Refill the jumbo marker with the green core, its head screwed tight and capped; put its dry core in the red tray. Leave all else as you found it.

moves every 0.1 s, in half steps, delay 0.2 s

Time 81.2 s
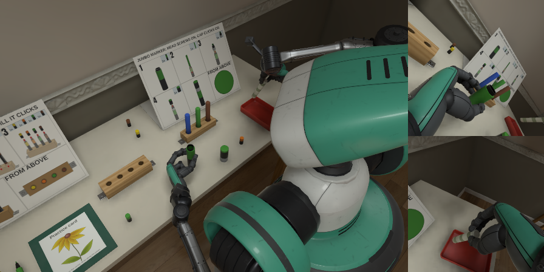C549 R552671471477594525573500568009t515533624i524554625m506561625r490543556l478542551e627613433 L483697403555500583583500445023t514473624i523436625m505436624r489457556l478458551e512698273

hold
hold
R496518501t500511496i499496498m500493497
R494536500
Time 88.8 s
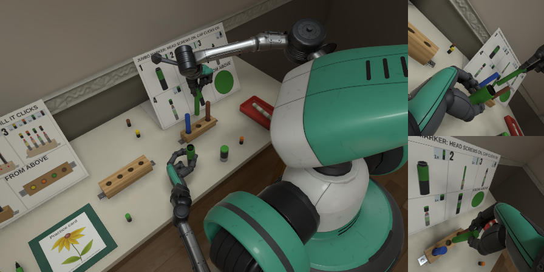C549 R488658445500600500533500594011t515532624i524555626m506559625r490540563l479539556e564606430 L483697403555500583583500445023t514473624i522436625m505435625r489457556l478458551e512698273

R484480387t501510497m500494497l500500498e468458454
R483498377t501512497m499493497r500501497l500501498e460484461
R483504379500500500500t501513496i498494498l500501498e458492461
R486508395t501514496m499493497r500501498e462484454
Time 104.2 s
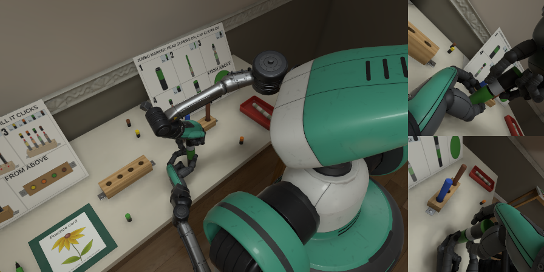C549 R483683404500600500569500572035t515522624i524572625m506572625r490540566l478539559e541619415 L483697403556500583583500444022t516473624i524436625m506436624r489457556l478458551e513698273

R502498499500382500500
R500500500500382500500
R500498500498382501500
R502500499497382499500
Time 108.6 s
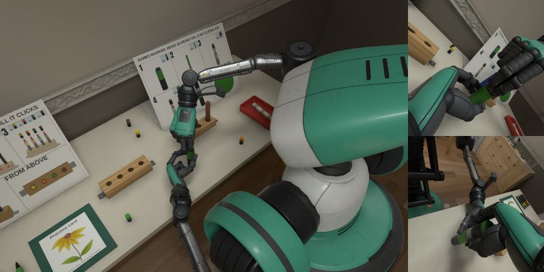C549 R483683404501600500467501406021t515528624i525563625m507565625r490542556l478542551e568623436 L483697403556500583583500444022t516473624i524435625m506435625r489457556l478458551e513698273

R500500500501544502500t501514496i498494498m499492497
R500500500500518500500t501500500i500500501m500499500
R500500500500494500500t500499500i500501500m500501500
R500500500500472500500t500499500i500501500m501502500
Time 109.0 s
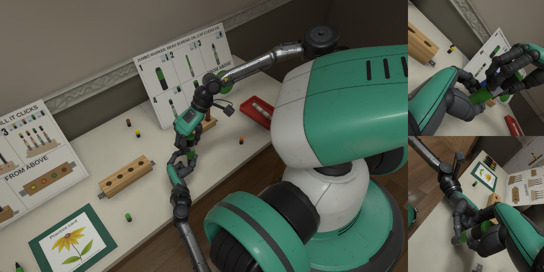C549 R483683404500600500421500439021t515528624i524563625m506565625r490542556l478542551e579613438 L483697403556500583583500444022t516473624i524435625m506435625r489457556l478458551e513698273

R500502500500442500500t500499499i500502499m500502499
R499502503500408500500t500498500i500503500m500503500
R498500501499388498500t499495500i500506500m500506500r500499504l500498503
R497498499497380499500t499496500m500504500
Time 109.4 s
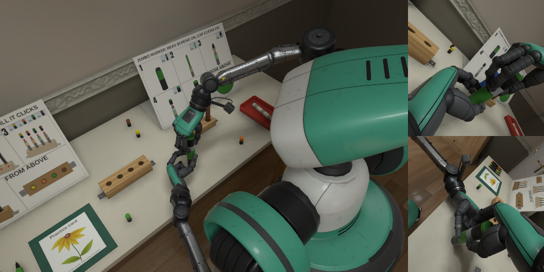C549 R483684404500600500434500425026t516525624i524565625m507568625r490542556l478542551e577618438 L483697403556500583583500444022t516473624i524435625m506435625r489457556l478458551e513698273

R497498499499380498500t500498500m500502500r500499507l501498506
R498500501499380498500i499502500
R498500501501380497500r500500504
R499498498501378497500r500500502l500500502
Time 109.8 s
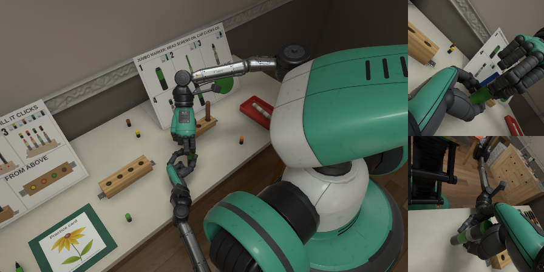C549 R483684404499600500510500401035t515521624i524571625m507572625r490541561l478540554e558626431 L483697403556500583583500444022t516473624i524435625m506435625r489457556l478458551e513698273

R499498498501378497500r500500502l500500502
R498498501502380499500
R499498503502380499500l500500501e469466458
R501498502504380499500
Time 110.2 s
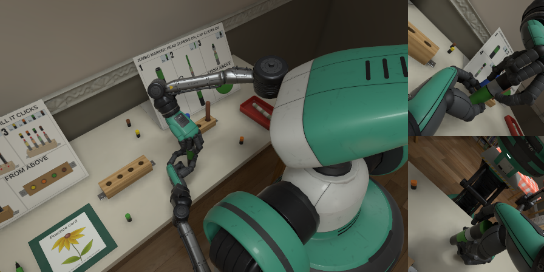C549 R483684404499600499583500444036t515521624i523572625m507572625r490541565l479539558e541626416 L483697403556500583583500444022t516473624i524435625m506435625r489457556l478458551e513698273

R501498502504380499500e501474497
R500500500502380499500e514492518
R500498500502380499500e525498532
R498498501502380499500e533458529
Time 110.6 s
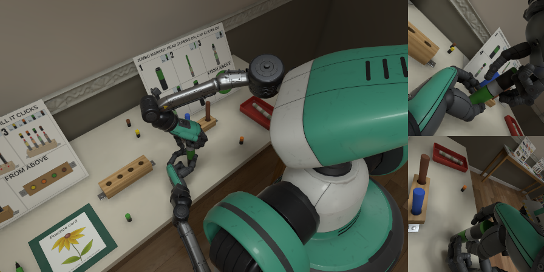C549 R483684404500600499597501526036t515521624i523572625m507572625r490541566l478539559e538621411 L483697403556500583583500444022t516473624i524435625m506435625r489457556l478458551e513698273

R499498503502380499500e537426524
R501500502502382499500
R502500499499382498500
R502500499497382499500
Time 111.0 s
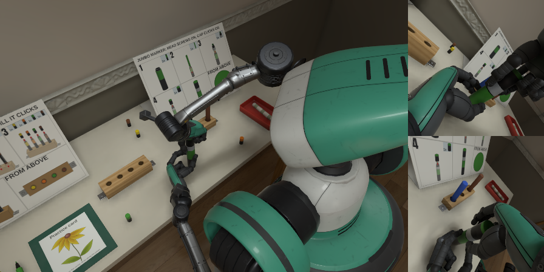C549 R483684404500600500542500591036t515521624i523572625m507572625r490541566l478539559e544613417 L483697403556500583583500444022t516473624i524435625m506435625r489457556l478458551e513698273

R503500501498382501500
R502500499498382501500
R500500500498380501500
R500500500498380501500
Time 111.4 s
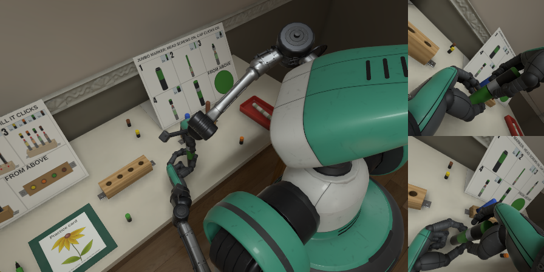C549 R483684404500600500459500591036t515521624i523572625m507572625r490541566l478539559e559606427 L483697403556500583583500444022t516473624i524435625m506435625r489457556l478458551e513698273

R501500502498398501500t500504500i500495500m500495500
R499498503498424501500
R497498503499456503500t500504500i500495500m500495500
R499498503499482503500t500503500i500495500m500495500
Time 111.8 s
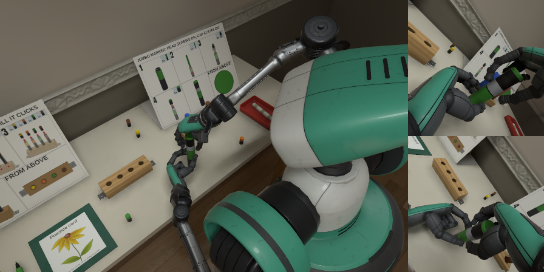C549 R483684403501600500405500531034t515522624i523571625m507571625r490541566l478539559e576607435 L483697403555500583583500445022t516473624i524435625m506435625r489457556l478458551e513698273

R498500501498496501500t499503500i500495500m500495500
Rt499500500i500497500m500500499
Rt500509498i499496499m500495498r500500499
R501500502500512500500t502520494i499492497m499491496r500500497l501500498
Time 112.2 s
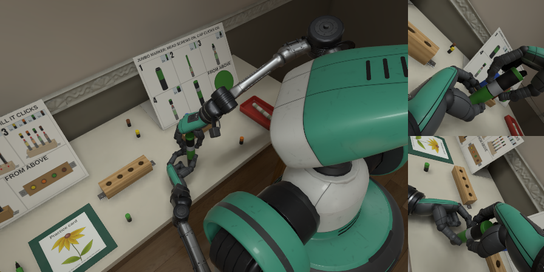C549 R483683404499600500401499511025t515526624i524565626m507566626r490541566l478539559e580607437 L483697403556500583583500444022t516473624i524435625m506435625r489457556l478458551e513698273

R501500502500530500500t502524492i499490496m499488495
R500500500500558500500t502518495i499492497m499491497r500500497l501501497
R500500500500588500500t502518495i498491498m500490497r500500497
R498500501502608499500t502520494i498490497m500489496l500500498e419490466
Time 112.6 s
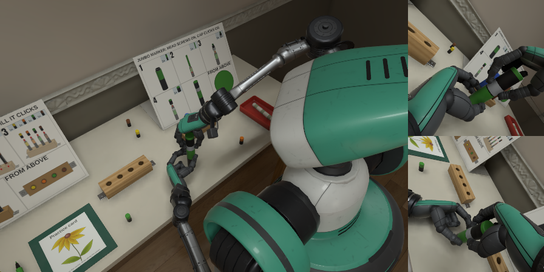C549 R483684404500600500402500520022t515528624i524564625m506565625r490541563l479539558e579607436 L483697403555500583583500445022t516473624i524435625m506435625r489457556l478458551e512698273

R497500503502616499500t503522493i498488497m500488496r500500497l500500498
R499500503502618499500t503525492i498487496m500487495l500500498
R501498502502618499500t503527490m499487494r500501497l500501498
R501500502502618499500l500501498
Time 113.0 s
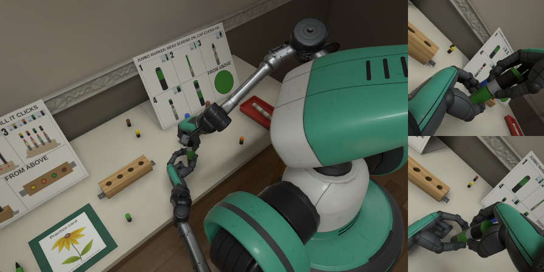C549 R483684404500600499439500579021t515528624i524564625m506565625r490540560l479540555e565607431 L483697403556500583583500444022t516473624i524435625m506435625r489457556l478458551e512698273

R501500502502618499500r500501498l500501498
R500498500501618497500e436526447
R500498500501618497500e448548458
R500498500502616499500i498487495r499501499l500501499
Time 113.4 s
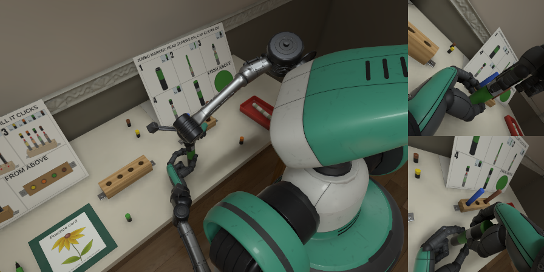C549 R483684404499600500519501598021t515528624i523563625m505564625r490541557l478541552e548612421 L483697403556500583583500444022t516473624i524435625m506435625r489457556l478458551e512698273

R503500501500616500500e469534470
R503500501500616500500e478508471
R502498499500616500500
R502498499501616502500
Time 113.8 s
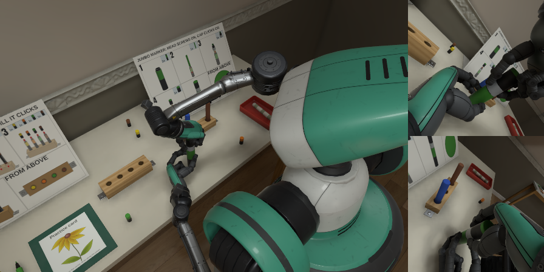C549 R483684404500600500586500551021t515528624i523564625m505564625r490542556l478542551e539620413 L483697403556500583583500444022t516473624i524436625m506435625r489457556l478458551e512698273

R502498499501616502500
R502500499500616500500
R502500499498616501500
R500500500499616503500
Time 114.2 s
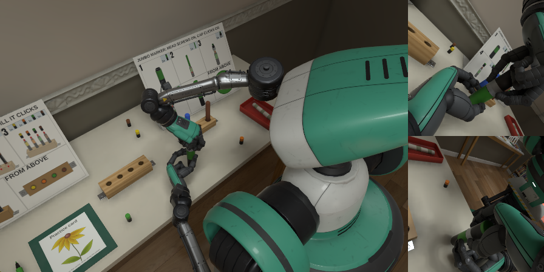C549 R483684404500600501595500469021t515528624i523564625m505564625r490542556l478542551e539624413 L483697403556500583583500444022t516473624i524436625m506436625r489457556l478458551e512698273

R500500500501616502500e583494572
R501500497501618502500
R501500497499618503500
R499500498499618504500
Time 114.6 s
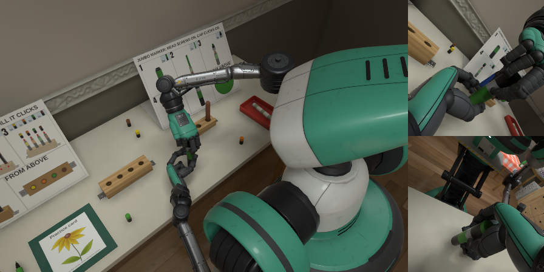C549 R483684404501600501550500413021t515528624i523563625m505564625r490542556l478542551e550626425 L483697403556500583583500444022t516473624i524435625m506435625r489457556l478458551e512698273

R500502500501618504500
R499500498499604504500 Lt502462483
R499500498499582503500t510526491m500485494r500501499e554452512
R498500501499552503500t513526491
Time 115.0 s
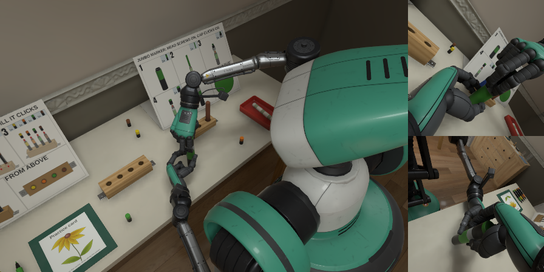C549 R483684404501600501459501409021t509528623i523562625m506566625r490542556l478542551e570622436 L483697403556500583583500444022t516472624i524435625m506435625r489457556l478458551e512698273

R499500503499526503500 Lt502463484i496522491m499522488
R499500503t515527491i498490497m499484494
hold
hold
